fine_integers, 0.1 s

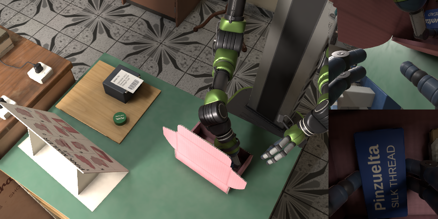R 572 114 823, 14 7 -99, 7 -100 -6, 45, tips 0 -31 145, 12 31 146, -12 31 146. L 513 233 950, 90 -25 -37, -44 -32 -84, 40, tips 0 29 145, 12 -28 147, -12 -28 147. Base. Camera 1075 355 1989, -38 -40 -83, -68 73 -4
57174,11391,82284,-30628,-1036,-2139,4451,0,-3069,14529,1151,3076,14604,-1152,3108,14571,51269,23316,94981,-17360,14634,-13970,3992,0,2910,14521,1152,-2804,14668,-1151,-2780,14652,0,0,0

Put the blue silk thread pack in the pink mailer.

57224,11365,82306,-30600,-1026,-2121,2965,0,-1863,14276,1152,1977,14358,-1151,2006,14355,51306,23354,94968,-17342,14639,-13958,4000,0,2915,14588,1151,-2751,14674,-1151,-2709,14673,-20,-9,-2
